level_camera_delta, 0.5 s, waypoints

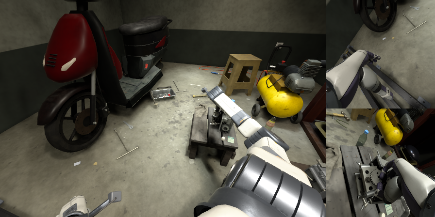R 371 549 692, 7 100 4, 86 -8 50, 4, tips 18 32 106, 20 58 108, 7 45 63, -10 42 57, -22 41 52. L -238 540 144, 0 100 0, 69 0 -72, 96, tips 15 12 123, 21 -106 124, 4 -106 125, -13 -107 122, -28 -104 102. Base. Camera 888, 0 59 81, 100 0 0

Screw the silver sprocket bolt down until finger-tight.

R502499502496424496502t500498500i500501500m500500500r500500500l501500500 L500500500500500500500 B500500500
